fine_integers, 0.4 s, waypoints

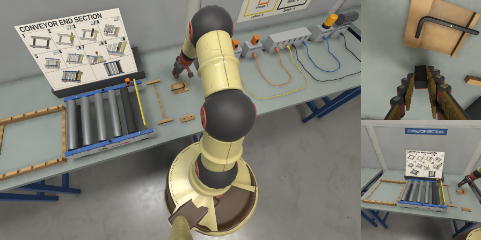R 629 -309 48, 41 -2 -91, 5 100 0, 23. Base. Camera 27 148 905, 34 -28 -90, -62 -78 0
62911,-30910,4792,738,27226,-165,2269,0,0,0

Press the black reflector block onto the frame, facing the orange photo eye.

61038,-27122,18839,871,27243,-156,1282,-1,-21,-2
